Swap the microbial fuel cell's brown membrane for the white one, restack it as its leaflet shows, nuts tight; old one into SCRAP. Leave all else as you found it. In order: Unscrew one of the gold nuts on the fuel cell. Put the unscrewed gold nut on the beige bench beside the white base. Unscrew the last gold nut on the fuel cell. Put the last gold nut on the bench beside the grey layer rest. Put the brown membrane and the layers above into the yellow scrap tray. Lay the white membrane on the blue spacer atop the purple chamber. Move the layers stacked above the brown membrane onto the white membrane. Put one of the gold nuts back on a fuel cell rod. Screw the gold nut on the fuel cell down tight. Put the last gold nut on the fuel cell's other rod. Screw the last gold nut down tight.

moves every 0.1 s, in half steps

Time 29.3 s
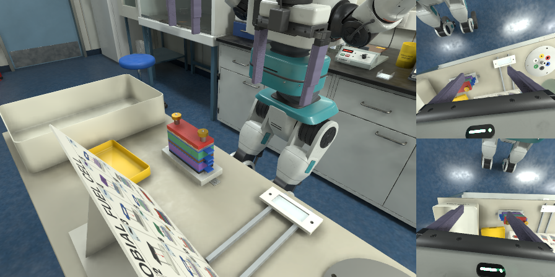C533 R481541464500600500557500418128e479487538 L539558386500600500557500418128e614486388

hold
hold
L501498498501500502500
L504498493501500504500
L505496488500498506500e519502501
L506496486500498508500e526502503
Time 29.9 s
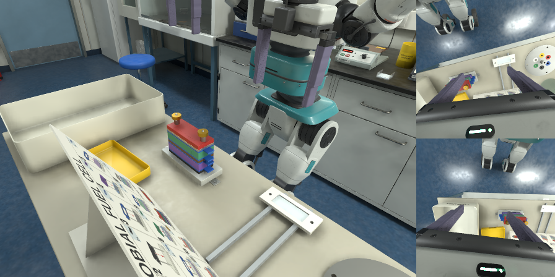C533 R482541464500600500557500418128e479487538 L540557384496600500558502418128e617486388

L509494483503498511500e534506500
L510492478502498514500e540510500
L510492476503496516500e546516499
L510494478504498520500e550522499
L510494478504498522500e554526500
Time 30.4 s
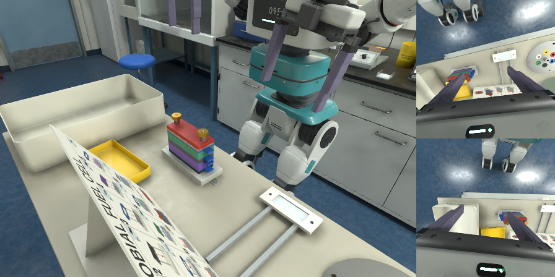C533 R481541464500600500557500418128e479487538 L543555378480598503558515420128e629490388

L508496479505500524500e554530500
L504496480506500525500e554538498
L500498485506502527500e553548496
L493500492505504530500e551554497
L486500496506506534500e549562496
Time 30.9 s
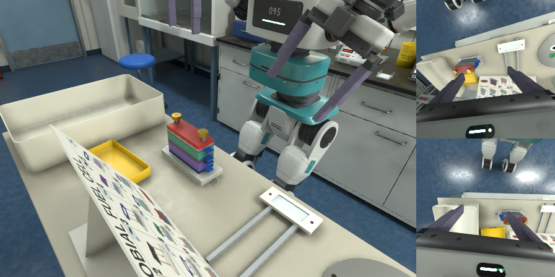C533 R482541464500600500557500418128e479487538 L542555374454588510550534420128e644503387

L478498504507508536500e539570492
L469496514507512538500e531574491
L459494523505514538500e520576490
L449488532505516538500
L444484542507518538500e492586480
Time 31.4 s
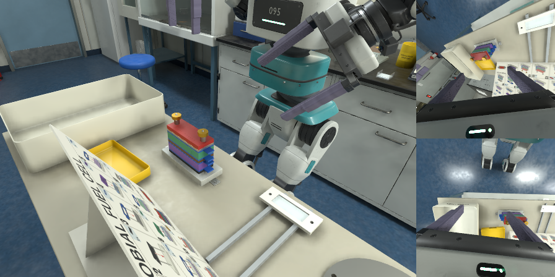C533 R481541464500600500557500418128e479487538 L531553380428565523522553418128e651524384

L441484547509518535500e479582479
Re501498502 L440484550509518529500e466576477
L442490551511518522500e453568477
L445496552512518513500e438556475
L450510549515518502500e430542475
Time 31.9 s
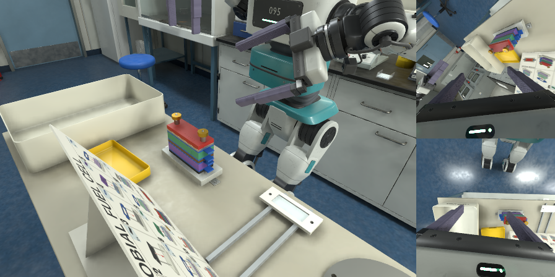C533 R482541464500600500557500418128e479486538 L516550394422546542496564423128e640544378

L454518547514518492500e424534477
L456526549511516482500e418522479
L461532550507516475500e411508481
L464534548504518472500e414494484
L468532547499516469500e413482489
